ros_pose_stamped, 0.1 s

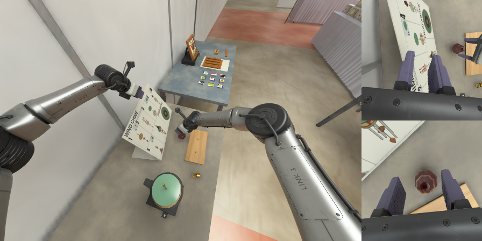R 662 -48 109, 34 37 -87, 74 -67 0, 58. L 725 160 353, 46 -30 -84, -54 -84 0, 25. Base. Camera 234 -7 750, 60 -6 -79, -9 -100 0
right_pose: {position: {x: 0.6618, y: -0.0479, z: 0.1090}, orientation: {x: -0.883, y: -0.393, z: -0.236, w: 0.103}}
right_gripper: {position: 0.0576}
left_pose: {position: {x: 0.7254, y: 0.1605, z: 0.3526}, orientation: {x: 0.920, y: -0.271, z: 0.273, w: 0.081}}
left_gripper: {position: 0.0246}
base: {forward: 0.0000, left: 0.0000, turn_left: 0.000}

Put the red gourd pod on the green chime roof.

right_pose: {position: {x: 0.6618, y: -0.0479, z: 0.0920}, orientation: {x: -0.883, y: -0.393, z: -0.235, w: 0.103}}
left_pose: {position: {x: 0.7254, y: 0.1604, z: 0.3528}, orientation: {x: 0.920, y: -0.271, z: 0.273, w: 0.081}}
